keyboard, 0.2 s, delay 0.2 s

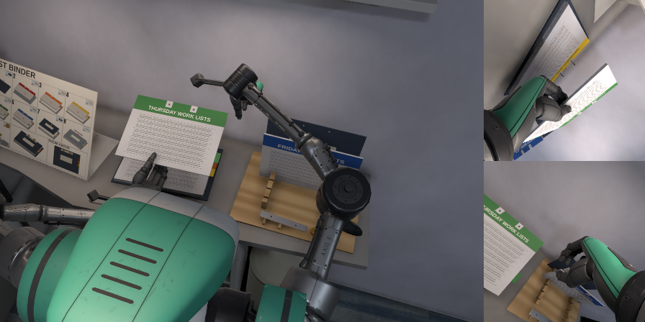R 36 838 859, 4 100 2, 15 -2 99, 18, tips 15 30 124, 24 63 125, 6 63 125, -10 40 66, -21 39 59. L -212 1032 845, 37 -49 79, -8 -86 -50, 0, tips 15 -40 124, 20 -54 125, 4 -53 124, -12 -51 121, -26 -49 108. Base. Camera 2050, 4 77 63, 100 -5 0

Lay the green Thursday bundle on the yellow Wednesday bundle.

R> a4 f20 w10 i1 q2 x1 L> a8 f14 w5 k6 j2
